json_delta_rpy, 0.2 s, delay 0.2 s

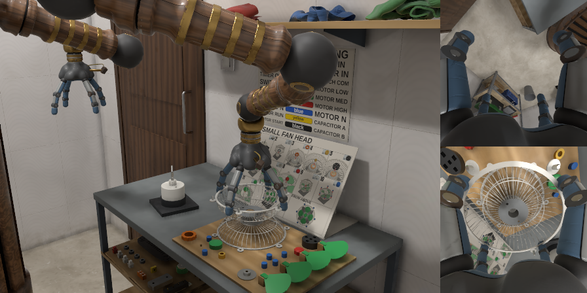R 615 -252 125, 0 0 -100, -8 100 0, 195, tips 0 -114 176, 114 0 176, 0 113 176, -113 -1 176. L 561 560 325, 0 0 -100, 0 -100 0, 195, tips 0 110 179, 110 0 179, 0 -110 179, -110 0 179. Base. Camera -330 -930 634, 73 62 -28, 64 -77 -1

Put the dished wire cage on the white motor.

{"right": {"position": {"x": -0.2, "y": 44.3, "z": 33.4}, "rotation": {"roll": -0.2, "pitch": -0.1, "yaw": -1.9}, "grip": 0.98}}
